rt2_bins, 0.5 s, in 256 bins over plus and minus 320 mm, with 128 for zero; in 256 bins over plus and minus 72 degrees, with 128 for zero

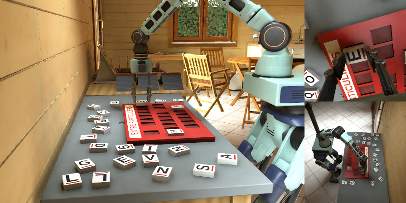R 509 -294 50, 0 0 -100, -100 0 0, 53. Base. Camera 624 1071 359, -12 -97 -23, -99 12 0

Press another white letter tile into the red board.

0 128 128 120 128 128 128 174 128 128 128
